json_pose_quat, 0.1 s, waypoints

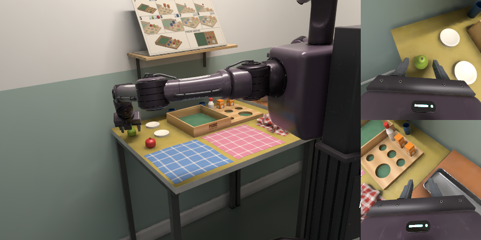R 657 -200 117, 32 56 -77, 87 -49 1, 41. L 566 546 36, 62 -16 -77, -25 -97 0, 64. Base. Camera -700 697 539, 89 -28 -35, -31 -95 -6
{"right": {"position": [0.657, -0.200, 0.117], "rotation": [0.171, -0.810, -0.477, -0.297], "gripper": 0.041}, "left": {"position": [0.566, 0.546, 0.036], "rotation": [0.044, 0.932, -0.116, 0.339], "gripper": 0.064}, "base": [0.000, 0.000, 0.000]}

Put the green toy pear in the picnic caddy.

{"right": {"position": [0.657, -0.201, 0.117], "rotation": [0.174, -0.810, -0.474, -0.297]}, "left": {"position": [0.571, 0.544, 0.029], "rotation": [0.045, 0.932, -0.119, 0.340]}, "base": [0.001, -0.001, 0.000]}
